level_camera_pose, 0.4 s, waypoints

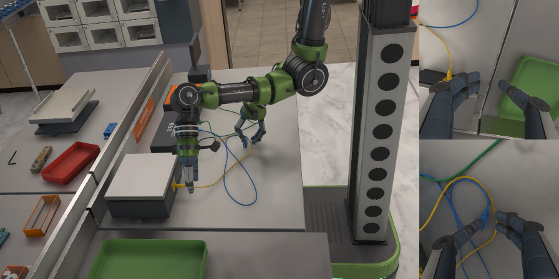R 24 838 1212, -23 97 -3, 97 23 7, 20, tips 0 -19 145, 12 18 147, -12 18 147. L -153 712 851, -10 100 0, 1 0 -100, 30, tips 0 24 145, 12 -23 146, -12 -23 147. Base. Camera 866, -8 56 82, 99 14 0
R506709553477597497597523507020t500500500i500500500m500500500 L462678463490600500501500400030t500500500i500500500m500500500 B500500500

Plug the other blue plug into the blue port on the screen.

R503711554479598496597522507020t500499500m500501500 L462678463490600500501500400029t500501500
